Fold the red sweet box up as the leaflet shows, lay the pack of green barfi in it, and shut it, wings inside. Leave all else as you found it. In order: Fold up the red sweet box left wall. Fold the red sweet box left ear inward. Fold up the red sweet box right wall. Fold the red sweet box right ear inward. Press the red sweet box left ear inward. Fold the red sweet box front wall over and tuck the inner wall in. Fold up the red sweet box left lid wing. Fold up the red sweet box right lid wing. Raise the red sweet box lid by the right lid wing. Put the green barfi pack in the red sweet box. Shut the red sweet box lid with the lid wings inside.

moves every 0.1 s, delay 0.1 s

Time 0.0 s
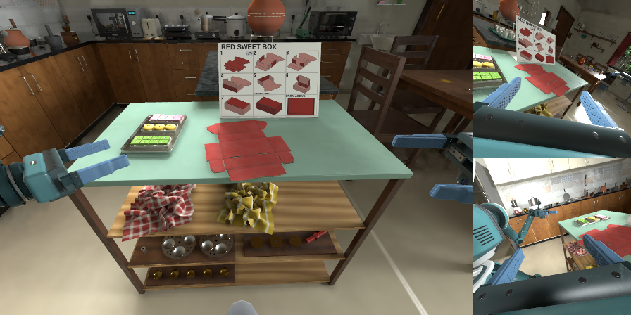C537 R568552313401507515515498599110e629574234 L442560332571507570570482431110e405609240

hold
R500497500 L500497500
R500490500e500491500 L500490500e500491501
R500482500e500482500 L500482500e500482500
R500477500e500477500 L500477500e500477500
R500478500e500478500 L500478500e499478500
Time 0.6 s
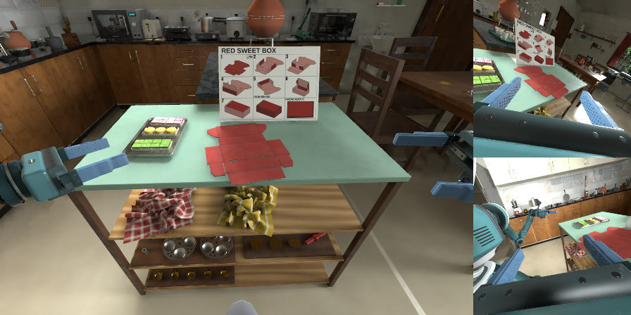C537 R568551313401507515515498599110e630575235 L442559332571507570570482431110e404610241

R500481500e500480499 L500481500e501480499
R500489500e499487499 L500489500e502487497
R500497500
hold
hold
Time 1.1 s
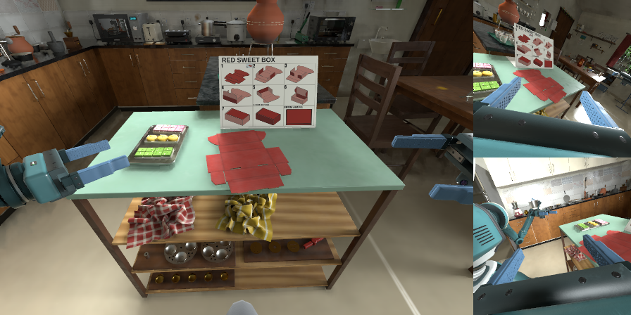C537 R568552313401507515515498599110e629575234 L442561332571507570570482431110e405609240

hold
hold
B501498502
B505493506
B510487512
B515480519
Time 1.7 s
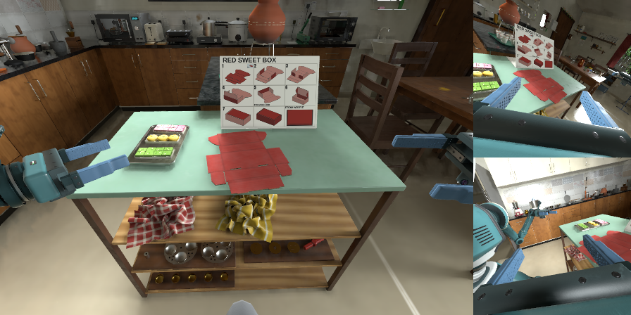C537 R568552313401507515515498599110e629575234 L442560332571507570570482430110e404609240

B519474524
B522470528
B525467531
B526466533
B526465534
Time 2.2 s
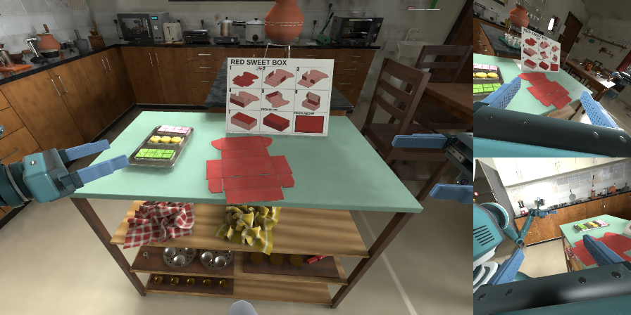C537 R568552313401507515515498599110e628575232 L442560332571507570570482431110e403609240

B525467532
B523469529
B520473526
B516478521
B512484515
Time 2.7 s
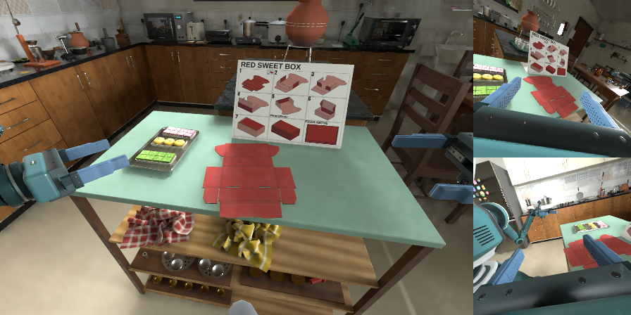C537 R568552313401507515515498599110e628574233 L442560332571507570570482431110e403609240

B507491509
hold
hold
hold
hold
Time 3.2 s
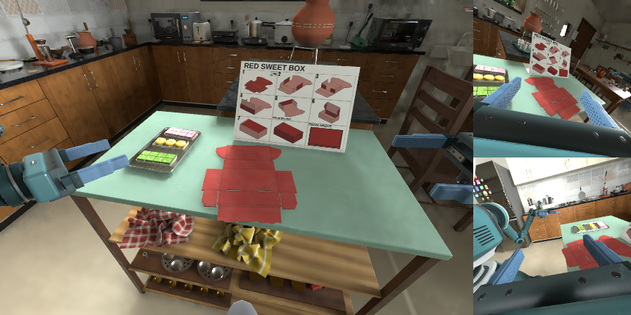C537 R568552313401507515515498599110e630575235 L442560332571507570570482431110e405609240

hold
hold
R495509507492501498460
R490519514485502496500
R487523517482503496500
R486523516482503495500
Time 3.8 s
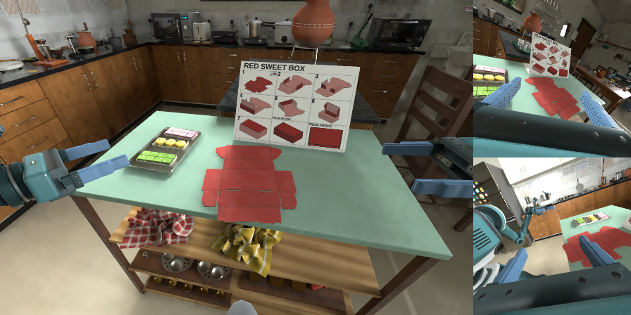C537 R565557316402513515517511598091e631571236 L442560332571507570570482431110e405609240

R486522516482503495500
R485522516482503494500
R484522516482504494500
R483522516482504493500
R482522516482504492500
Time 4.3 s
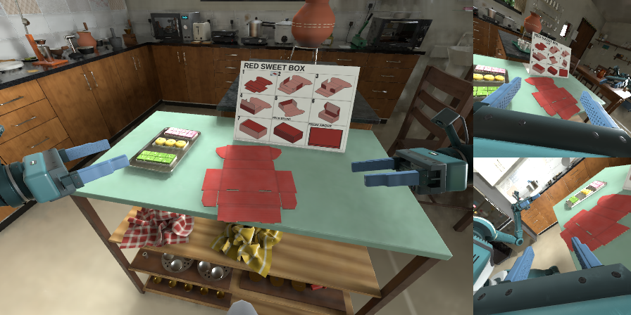C537 R557569324405528514524540588070e631567245 L442560332571507570570482431110e405609240

R482522515483504492500 L502501501499501500460
R482522515484504491500 L512506508493503498500
R481521516485504490500 L524511515487506496500
R481516516485505489500 L531514518484507497500
R480511516486506488500 L533516518483507498500
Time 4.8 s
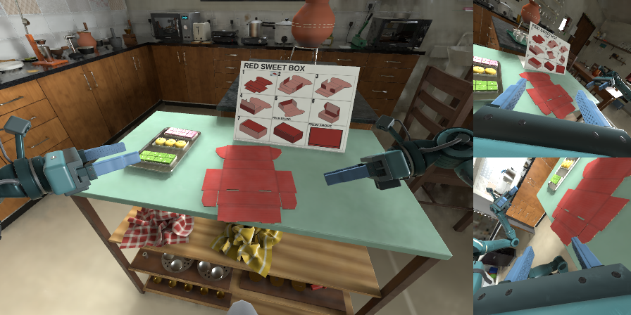C537 R547580332412546509538559571070e626571259 L449563336576513564565471429087e403608245

R481506515487507487500 L533517517482506500500
R481504516488507487500 L533518517482505502500e502490534
R481503516490508486500 L532518516482504505500e505489535
R481503516491509485500 L531520515482502507500e507488535
R483504516493509485500 L528521514483500510500e508487533
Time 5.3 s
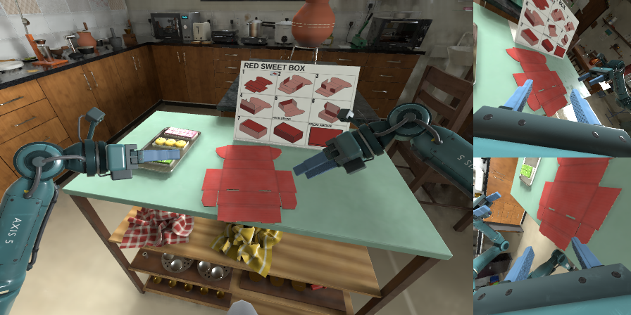C537 R537583341427568507561560552070e618569275 L466573345580534549560452436070e403602261

R484506517495510485500 L526522514485498511500
R484507518497511485500 L523521514487496512500
R485508518498511485500 L519520514488494513500
R487511518500512485500 L515515515490492514500
R488514518502513485500 L512511515492491515500
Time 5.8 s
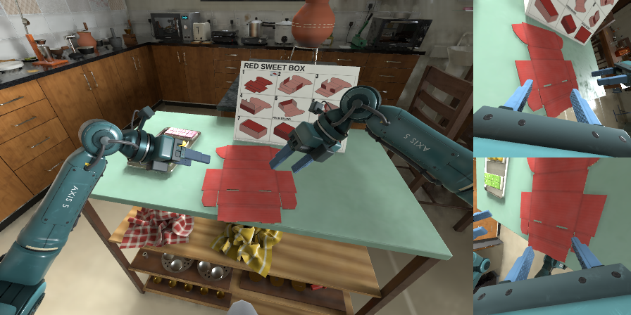C537 R528586350450586513583543535070e607563290 L478584353567562542574452453070e409596278

R489516519505513486500 L508511515494489515500
R489516519506512486500 L505514515496488514500
R491515519507512487500 L501516516498487514500
R491514519509512488500 L499517516500487514500
R492512519511512490500 L497517516501487513500
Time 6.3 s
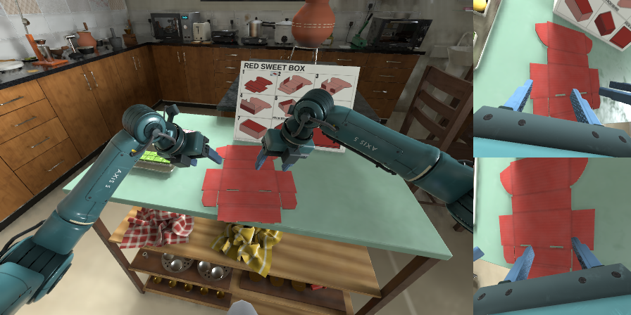C537 R523594360478593531597518517070e595560298 L481591361538580547592471475070e416589289

R492510519512512491500 L496517517502486512500
R493508518513512491500 L494514517503486512500
R493509517512511491500 L493514516504487511500e504490509
R496512512508506495500 L495515511503492507500e496489506
R499515507503502498500 L497516506502497503500e492492502
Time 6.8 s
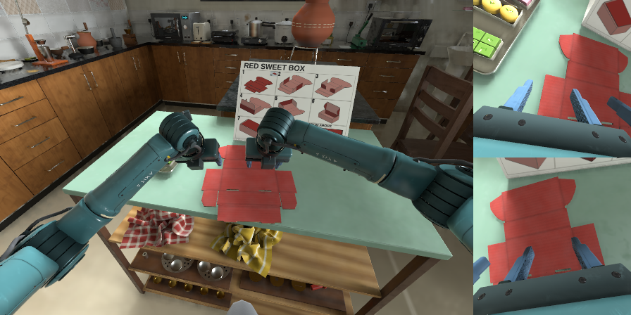C537 R518600369500585552600500499070e584560303 L478599370508582556600492497070e422586294

R500511502 L500510502e494497500
R500505500 L500504500e497499500
hold
hold
R501508502496500501466
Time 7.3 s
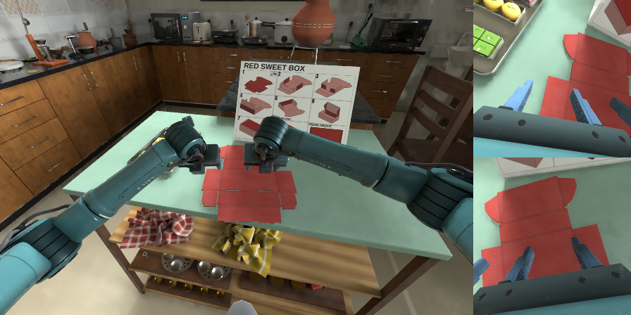C537 R519604370501585553600500498070e583562303 L478603370507582557600493498070e419584294

R501516504493500501500
R501517503494500500500
R500513501
R500511499 L500500500
R500510500 L502502499
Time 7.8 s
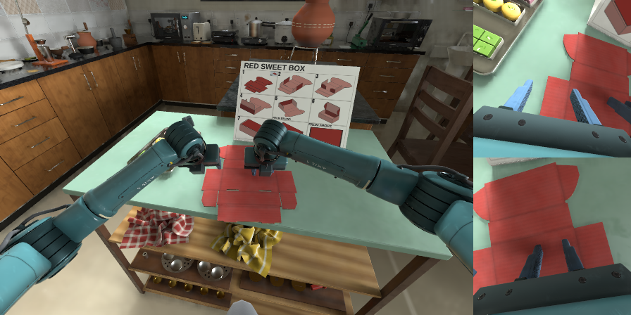C537 R519610371501588547600500498036e581564303 L478603370507582557600493498070e419584294

R500508500 L509509493
R500509499 L516517488
R500509495 L514518491
R500509489 L506513497e499501499
R500509485 L501510500e495496501
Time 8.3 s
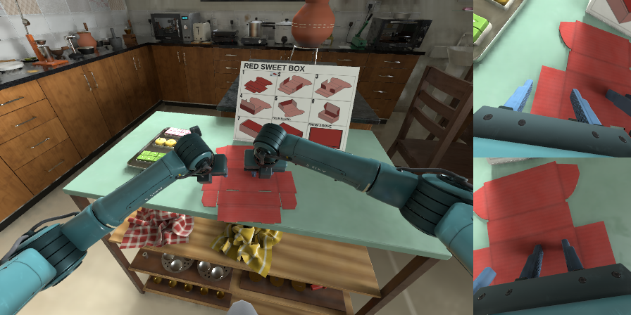C537 R519611371501588548600500498036e581565303 L483608367507581558600493498070e421587293

R500509484 L500508501e495496501
R500508490 L500506500e497498501
R501507496
hold
hold
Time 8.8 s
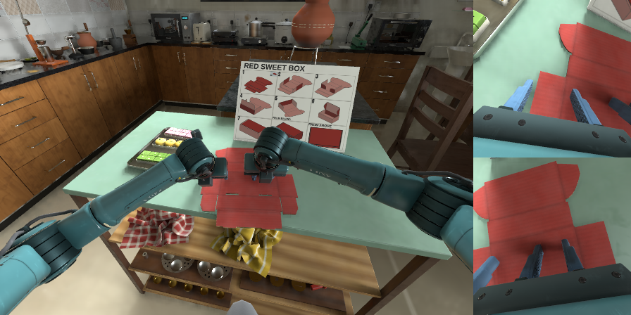C537 R519611367501588548600500498036e583565302 L483610367507581558600494498070e419585294

R501507499 L504502500
R501508499 L508501500
L510500500
L508500500
L507500501
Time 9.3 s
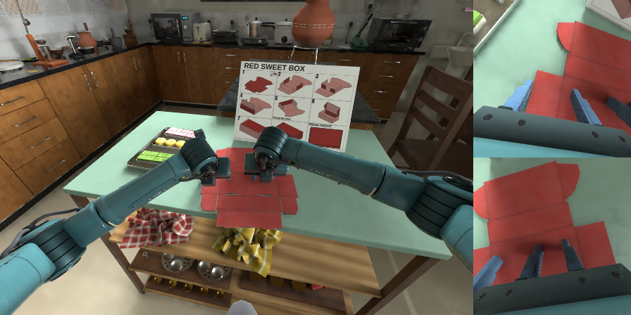C537 R519611367501588548600500498036e583565302 L485610367506582558600494498071e421585295

hold
L506497500
L506493500
L506490500
L507489500
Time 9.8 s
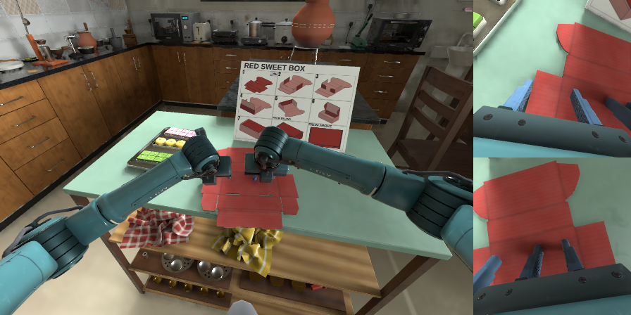C537 R519611367501588548600499498036e584565302 L485609367505582557600495499071e422585295

L509489500
L510489499
L511490499
L509492499500501498484
L495499500
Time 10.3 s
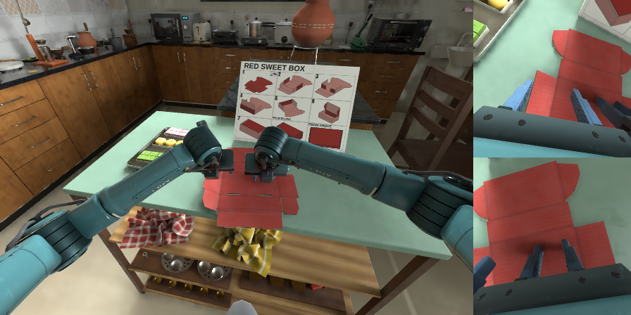C537 R519611367502588548600499498036e584565302 L487603367505581558600495499071e424582297

L480508501499501498469
L478517501499501497500
L484519501500500496500
L495514500500500496500
L503504501500500496500
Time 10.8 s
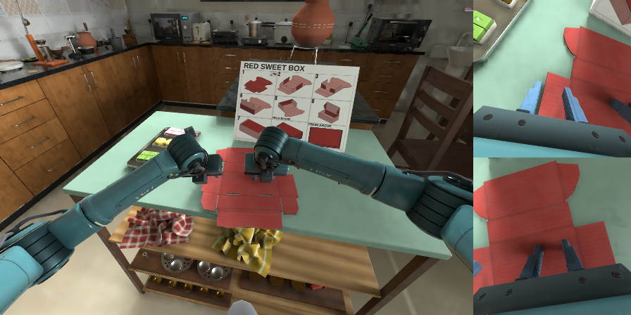C537 R519611367501588548600500498036e583565302 L480609367509581557599490498040e417585293

L507495501500500494500
L508489500499500490500
L508485500499500487500
L511485500500500486500
L513487500500501487500
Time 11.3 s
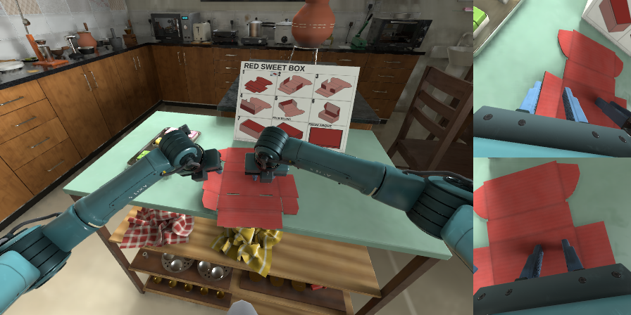C537 R519611367502588548600499498036e583565302 L483604367522579557597474498041e415586292

L515490500500501489500
L518494500500501492500
L520498500
L519500500499500497500
L518501500499500497500
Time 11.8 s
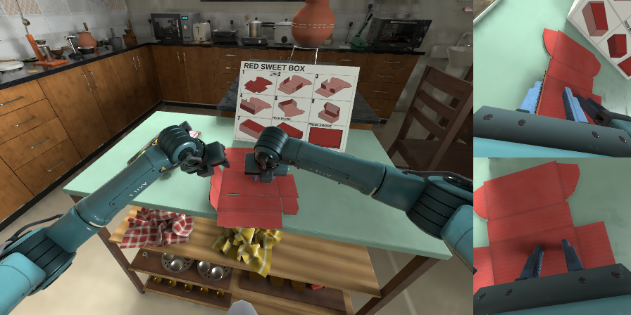C537 R519611367501588548600500498036e583565302 L490600367533575557592462498040e417587292

L518503500500500497500
L517506500500501497500
L516511500500501497500
L514514500500500497500
L513517500
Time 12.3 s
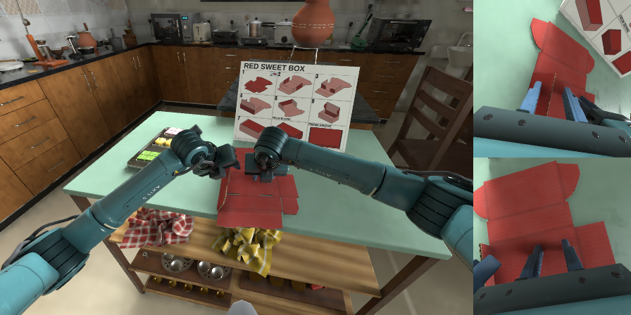C537 R519611367502588548600499498036e583565302 L498602367536574557590457498040e422589292

L511518500
L510519500
L508520500
L507519500
hold
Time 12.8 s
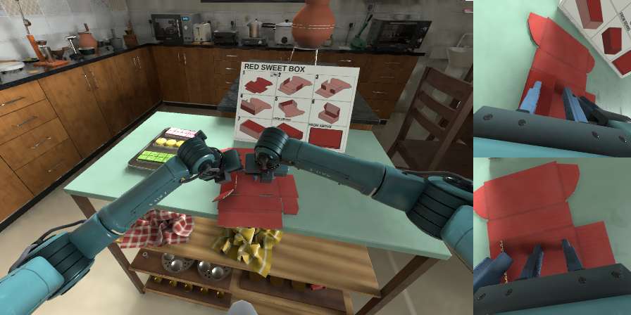C537 R520611367502588548600499498036e584566303 L500605367536572559590457498040e424591292

L507518500
L506516500
L502504500497501500500
L498494500497501501500
L494486500499500503500
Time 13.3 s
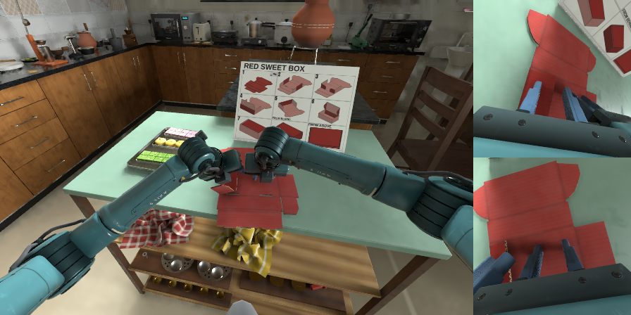C537 R519611367501588548600500498036e583565302 L500605367536574557591458498040e424590292

L489482501500500505500
L484487501500500507500
L480493502500500507500
L477499502500500508500
L478502502500500508500
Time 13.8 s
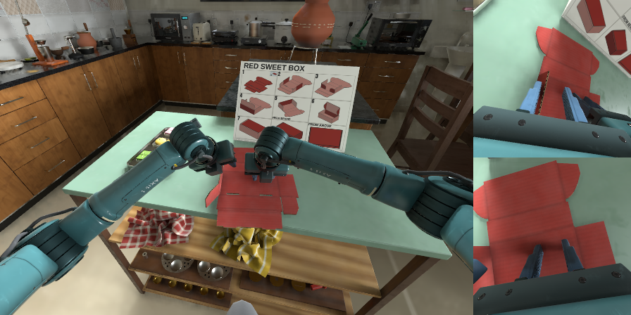C537 R519611367501588548600500498036e583565302 L492599367528577557595468498040e421586294

L486503501500500506500
hold
L499502501
hold
hold
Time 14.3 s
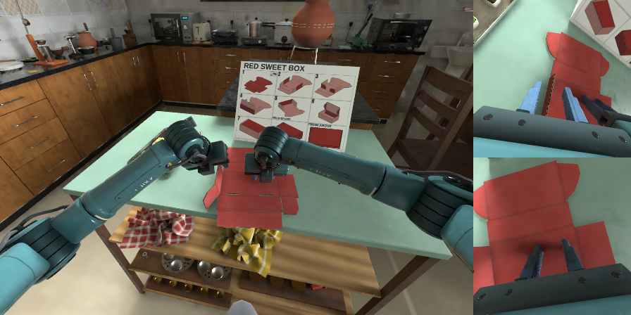C537 R519611367501588548600500498036e583565302 L487599367522579557597474498040e419584294

hold
hold
L499502501
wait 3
R498501499 L503486501500500504496
R501494499500500501534 L507474500500500508500
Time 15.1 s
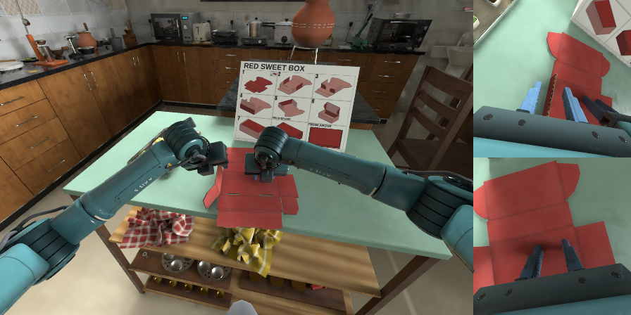C537 R519611367501588548600499498036e583565302 L487599367522579557597475498040e418584294

R518485500504500502500 L512480500498500511500
R538478500508501504500 L514495499496500512500
R545485499508501505500 L516503500495501513500e524482515
R540495498507500504500 L517505500495501513500e522477515
R524500499 L518512500495501508500e518479512
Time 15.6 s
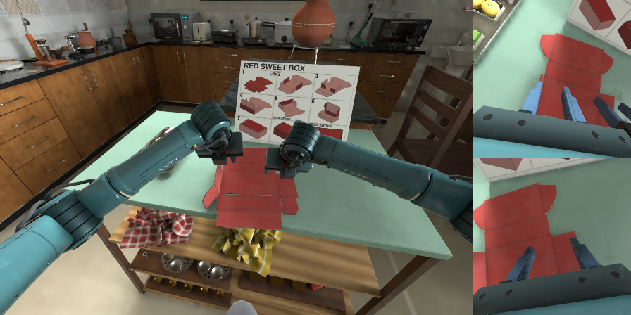C537 R533604366497583555600505497070e596564296 L494594367505585552600495498036e428575302

R509501500502500501500 L518520499494500503500e514490506
L512527500
L506529500
L503520499
hold
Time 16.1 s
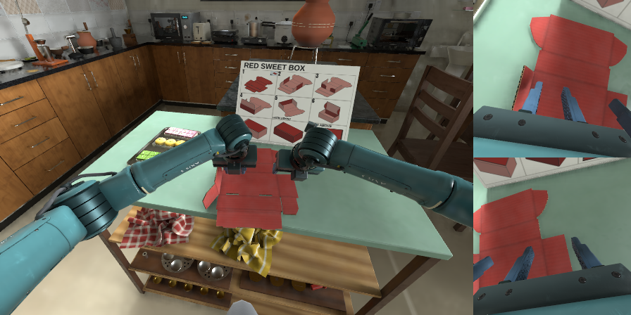C537 R538604366495581558600507498070e603564292 L500605367500588547600501498036e435572305

hold
hold
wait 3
L499499500
hold
hold
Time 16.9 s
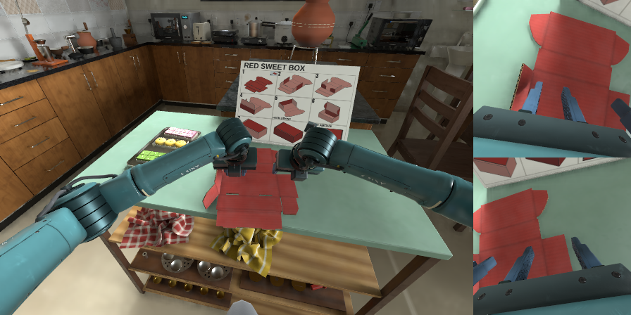C537 R537604366496582558600507498070e603564292 L500605367501588547600500498036e435573305

hold
R499507500 L500505500
R497513499500499500500 L499509500500499500500
R497514499 L498512501
R499511500 L499511501
R500510500 L500510500
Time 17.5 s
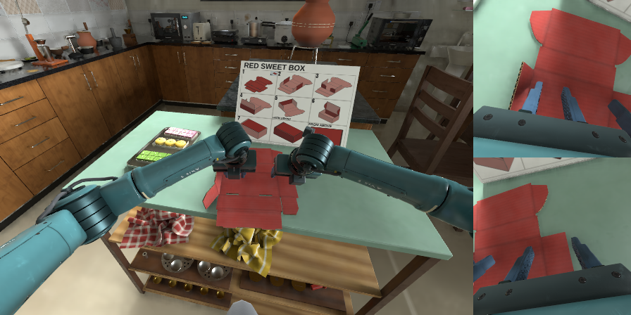C537 R537608365495582558600507499070e602566292 L500608367500588547600500499036e435574304

R500509500 L500509500
L500508500
hold
hold
R496503500
R492501500
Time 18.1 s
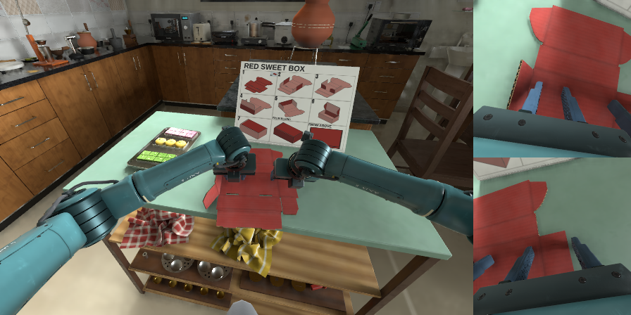C537 R537610366495581558600507499070e602567292 L500610367500588548600500499036e435575304

R489501500
R491501501
hold
R493500501
R493497500
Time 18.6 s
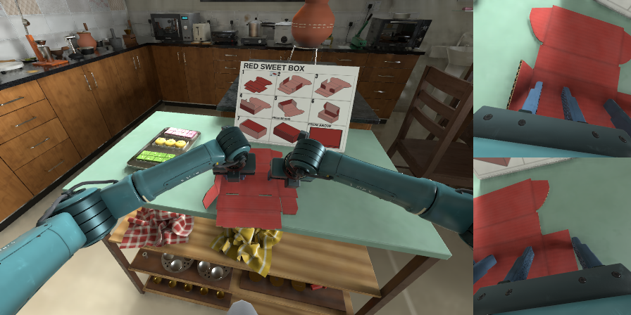C537 R535610366497582558600506498071e600567293 L499610367500588548600500499036e435575304

R493493500
R493490500
R492490500
R490490500
R489489500
